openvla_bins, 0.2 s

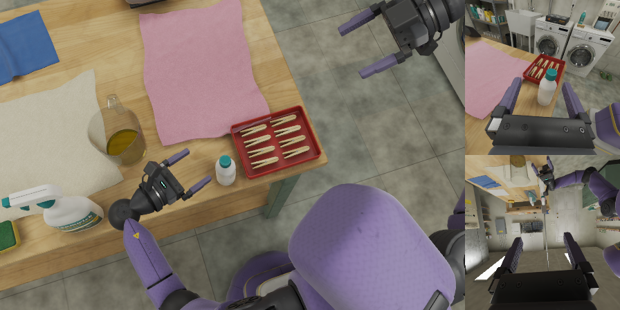R 190 -160 613, -83 41 38, 32 91 -27, 68. L -82 26 878, 77 -53 37, 63 74 -25, 68. Camera 994, 0 -33 -94

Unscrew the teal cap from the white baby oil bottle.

128 128 128 128 128 128 255 137 138 157 132 142 148 255
